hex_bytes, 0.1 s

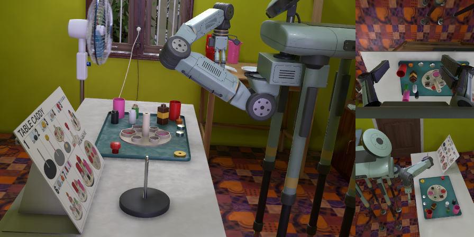R 195 332 1709, 0 100 0, 3 0 -100, 113. Base. Camera 1401, 2 31 95, 100 -7 0

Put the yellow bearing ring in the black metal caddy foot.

74D8C387F8008008005D6800800800
